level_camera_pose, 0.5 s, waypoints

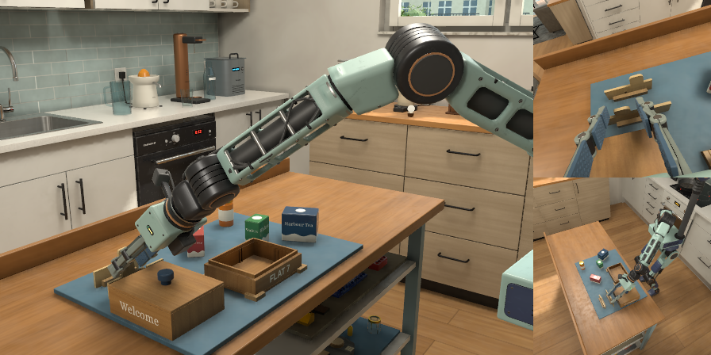R -252 423 937, -60 67 44, 59 0 81, 50. Base. Camera 497, 0 27 96, 100 1 0
R437606484440567544559500581050 B500500500

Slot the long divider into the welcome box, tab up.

R437606484440567544559500581019
